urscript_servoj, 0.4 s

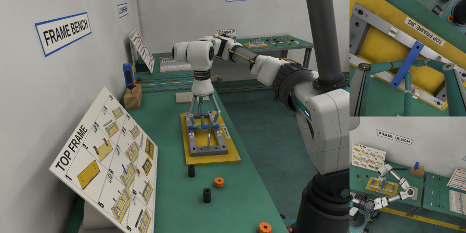R joints 128 57 -91 125 -73 98 152, 436 -176 33, -1 -2 -100, -13 99 -2, 24, tips 0 -19 199, 17 9 198, -15 9 198. Torso joints 129. Base. Camera 447 650 510, 11 -88 -46, -99 -8 -7
servoj([2.2283, 0.9913, -1.5877, 2.1777, -1.2751, 1.7068, 2.6444])
rq_move(219)
set_thumb([0.000, -0.019, 0.199])
set_index([0.017, 0.009, 0.198])
set_middle([-0.015, 0.009, 0.198])
set_torso([0.129])
set_base([0.000, 0.000, 0.0000])

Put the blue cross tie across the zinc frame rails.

servoj([2.2279, 0.9940, -1.5880, 2.1862, -1.2796, 1.7026, 2.6588])
rq_move(241)
set_thumb([0.000, -0.010, 0.197])
set_index([0.017, 0.004, 0.197])
set_middle([-0.012, 0.002, 0.196])
